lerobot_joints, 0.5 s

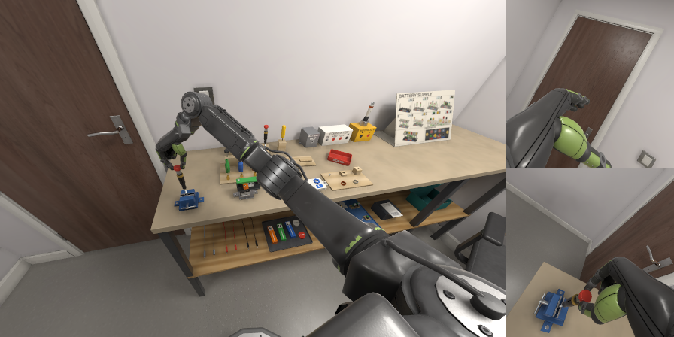R joints 77 3 -40 53 67 -86 -33, 612 15 1036, 1 1 -100, 34 94 1, 9, tips 15 29 125, 17 61 126, 7 45 69, -10 41 62, -21 41 56. L joints 42 72 10 142 49 -69 113, 413 274 1334, 78 -61 -16, -62 -68 -40, 96, tips 15 12 123, 21 -106 124, 4 -106 125, -13 -107 122, -28 -104 102. Torso joints 408. Base. Head -25 39. Camera 101 -33 1388, 70 -32 -63, -42 -91 0
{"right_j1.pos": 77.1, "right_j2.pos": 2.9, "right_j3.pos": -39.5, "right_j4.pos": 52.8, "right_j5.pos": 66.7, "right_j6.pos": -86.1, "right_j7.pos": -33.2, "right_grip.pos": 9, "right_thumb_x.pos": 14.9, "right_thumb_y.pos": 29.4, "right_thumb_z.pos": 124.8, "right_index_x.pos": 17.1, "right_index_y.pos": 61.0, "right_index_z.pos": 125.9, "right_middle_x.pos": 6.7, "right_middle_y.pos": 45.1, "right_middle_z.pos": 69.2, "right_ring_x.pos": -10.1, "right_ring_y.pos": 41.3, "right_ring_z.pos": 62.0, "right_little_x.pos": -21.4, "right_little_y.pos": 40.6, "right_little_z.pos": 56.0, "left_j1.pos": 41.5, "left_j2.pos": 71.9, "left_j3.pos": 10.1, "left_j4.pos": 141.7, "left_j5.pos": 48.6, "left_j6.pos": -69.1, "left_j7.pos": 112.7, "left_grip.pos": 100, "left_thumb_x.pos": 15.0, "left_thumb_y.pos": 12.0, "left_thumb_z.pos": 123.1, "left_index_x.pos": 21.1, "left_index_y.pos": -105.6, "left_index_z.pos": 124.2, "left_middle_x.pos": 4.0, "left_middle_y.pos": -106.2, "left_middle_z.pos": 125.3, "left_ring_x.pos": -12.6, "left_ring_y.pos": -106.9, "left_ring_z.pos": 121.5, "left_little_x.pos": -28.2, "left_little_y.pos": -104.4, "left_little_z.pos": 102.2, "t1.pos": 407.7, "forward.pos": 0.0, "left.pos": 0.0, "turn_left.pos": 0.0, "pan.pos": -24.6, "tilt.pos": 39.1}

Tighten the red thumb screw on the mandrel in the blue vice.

{"right_j1.pos": 77.1, "right_j2.pos": 2.9, "right_j3.pos": -39.5, "right_j4.pos": 52.9, "right_j5.pos": 66.7, "right_j6.pos": -86.1, "right_j7.pos": -33.1, "right_grip.pos": 16, "right_thumb_x.pos": 11.4, "right_thumb_y.pos": 25.6, "right_thumb_z.pos": 123.9, "right_index_x.pos": 21.5, "right_index_y.pos": 65.6, "right_index_z.pos": 125.0, "right_middle_x.pos": 6.7, "right_middle_y.pos": 45.0, "right_middle_z.pos": 69.2, "right_ring_x.pos": -10.2, "right_ring_y.pos": 41.3, "right_ring_z.pos": 61.5, "right_little_x.pos": -21.6, "right_little_y.pos": 40.7, "right_little_z.pos": 55.2, "left_j1.pos": 41.5, "left_j2.pos": 71.9, "left_j3.pos": 10.1, "left_j4.pos": 141.7, "left_j5.pos": 48.6, "left_j6.pos": -69.0, "left_j7.pos": 112.7, "left_grip.pos": 100, "left_thumb_x.pos": 15.0, "left_thumb_y.pos": 11.9, "left_thumb_z.pos": 123.1, "left_index_x.pos": 21.1, "left_index_y.pos": -105.6, "left_index_z.pos": 124.2, "left_middle_x.pos": 4.0, "left_middle_y.pos": -106.2, "left_middle_z.pos": 125.3, "left_ring_x.pos": -12.6, "left_ring_y.pos": -106.9, "left_ring_z.pos": 121.5, "left_little_x.pos": -28.2, "left_little_y.pos": -104.4, "left_little_z.pos": 102.2, "t1.pos": 407.7, "forward.pos": -0.1, "left.pos": 0.0, "turn_left.pos": 0.0, "pan.pos": -24.6, "tilt.pos": 39.1}
